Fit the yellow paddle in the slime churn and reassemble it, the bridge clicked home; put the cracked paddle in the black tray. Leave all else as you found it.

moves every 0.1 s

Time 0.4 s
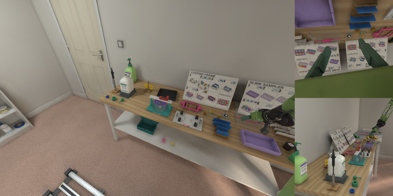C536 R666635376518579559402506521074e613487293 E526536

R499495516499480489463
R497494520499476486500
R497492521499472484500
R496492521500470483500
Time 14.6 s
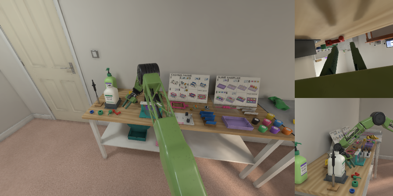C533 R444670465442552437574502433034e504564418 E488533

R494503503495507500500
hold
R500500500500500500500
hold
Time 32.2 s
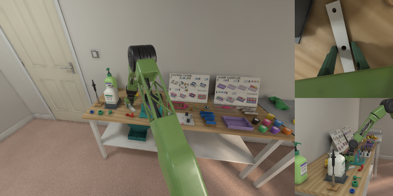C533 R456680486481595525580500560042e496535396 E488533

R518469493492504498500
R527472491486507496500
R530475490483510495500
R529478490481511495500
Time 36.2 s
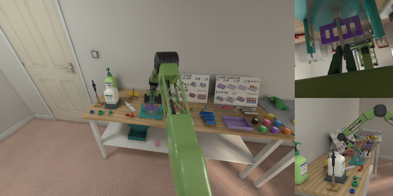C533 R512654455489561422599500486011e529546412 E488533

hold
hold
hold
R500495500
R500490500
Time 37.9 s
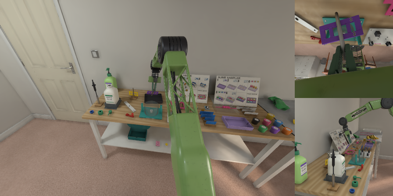C533 R518635480492594467598512512011e532527397 E488533

R507526534525491504500
R506526533525491505500
R506528532525492505500
R505527531525492505500
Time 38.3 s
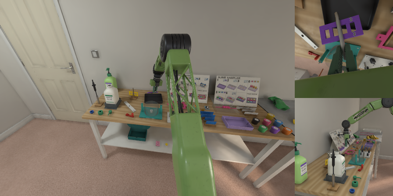C533 R520647495487599502595512530011e534524395 E488533

R504527530525491505500
R504527528524492504500
R504523523520494503500
R504521519515495503500
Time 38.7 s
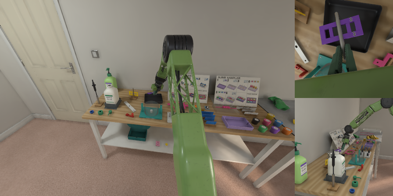C533 R521657506480593531590505543011e538525396 E488533

R503519517513495503500
R503521516512496502500
R504526515509497501500
R504527512506499501500
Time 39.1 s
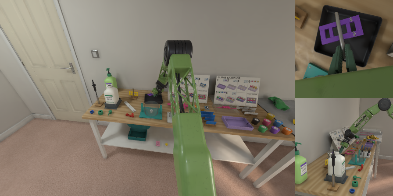C533 R523667513476587543587501549011e540531401 E488533

R503515506503500501500
R501502501
hold
hold
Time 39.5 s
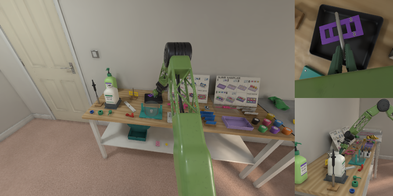C533 R523669514475586544587500548011e541533403 E488533

hold
R500510499
R500519499501499500500
R500521500
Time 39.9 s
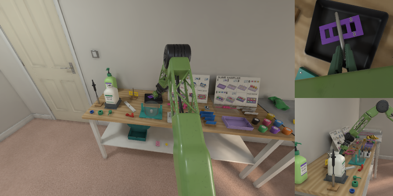C533 R523675513475586544587500549011e541536405 E488533

R500515499
R500512500
R500510500500500500515
R500505500
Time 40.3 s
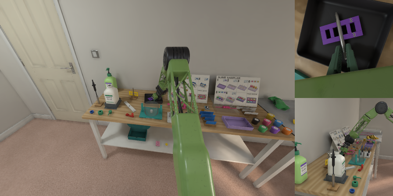C533 R523680514475586545587500549019e541539408 E488533

hold
hold
hold
hold
R502488497
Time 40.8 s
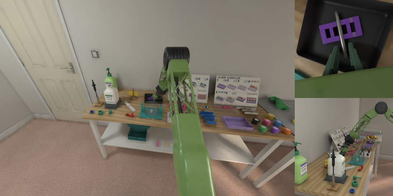C533 R523680514475586545587500549026e541539408 E488533

R503474494500500500514
R502462492
R498459493499501500500
R486461496498503500500
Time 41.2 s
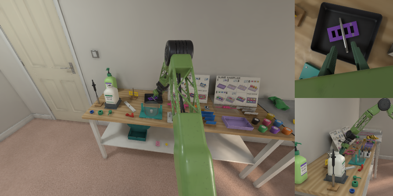C533 R524665511475586545587500549040e541529400 E488533

R473466501497504499500
R467475505496505498500
R467478506496507498500
R465482507495508499500
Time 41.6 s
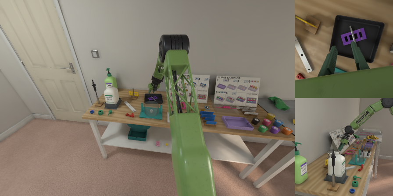C533 R511653512480589542591501541040e531525396 E488533

R460483508495508499500
R458483509495508498500
R457485509495508498500
R457487510495508498500
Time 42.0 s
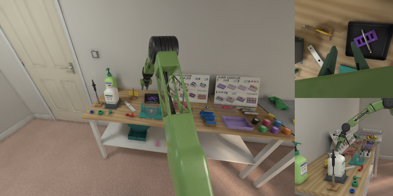C533 R493645516487592537595501530040e519527396 E488533

R456488511495508498500
R455490512495508498500
R455494512496507499500
R460498512497505499500
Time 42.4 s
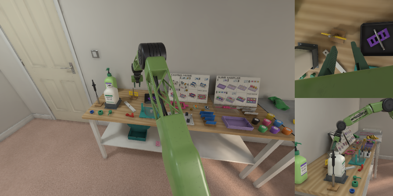C533 R473641521494595531598500519040e506535399 E488533

R469504511
R481507508499501500500
R492504503
hold
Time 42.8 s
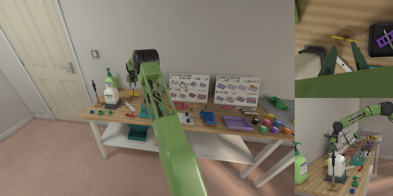C533 R464643524495596529599500516040e500542403 E488533

R500500500
hold
hold
R500510503
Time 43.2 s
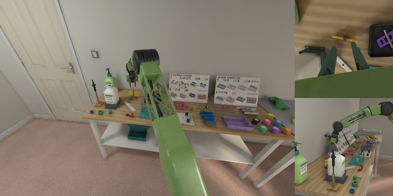C533 R464643524495596529599500516040e500542403 E488533

R500520506
R500526507
R500523507501500500500
R499520506
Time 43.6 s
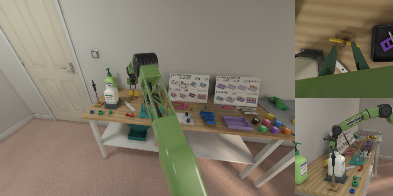C533 R464652527495596529599500516040e499548407 E488533

R499517505
R499510503
R500507503
R500504502
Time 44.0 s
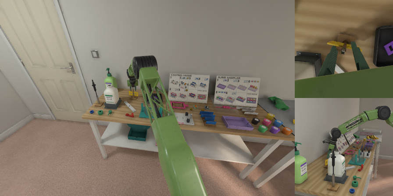C533 R463658529495595529599500516040e499551409 E488533

hold
R500500500500500500460
hold
hold
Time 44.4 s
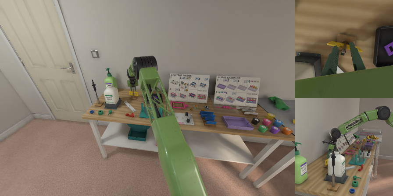C533 R463658529495595529599500516025e499552409 E488533

hold
hold
hold
hold
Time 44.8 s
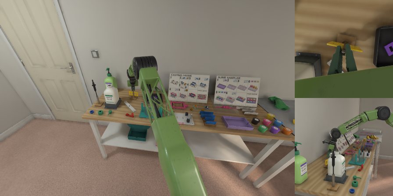C533 R463658529495595529599500516011e499552409 E488533

hold
R500496499
R500491499
R500484500
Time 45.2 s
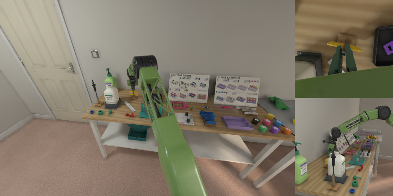C533 R463655529495595529599500516011e499551409 E488533

R501480499
R506474492
R512470483
R519470474500499500500
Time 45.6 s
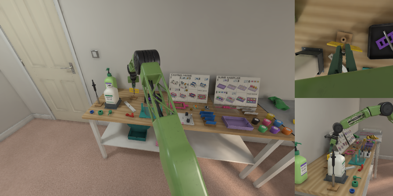C533 R467644524495595530599500516011e501543404 E488533

R524475467500498500500
R527479462500497500500
R528481461499497500500
R529484461499497500500
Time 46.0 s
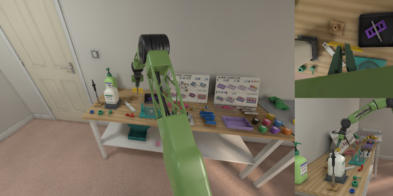C533 R479635507494595530598500520011e509524391 E488533

R529487460499497500500
R529488460500497499500
R529490460500497499500
R529491459499498500500
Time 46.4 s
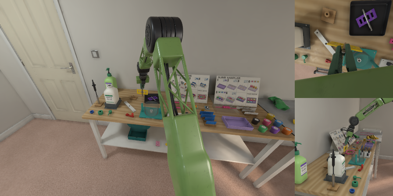C533 R492631490493595530597500525011e517509377 E488533

R529493459499498500500
R530495460500497500500
R530498459500497500500
R530503459
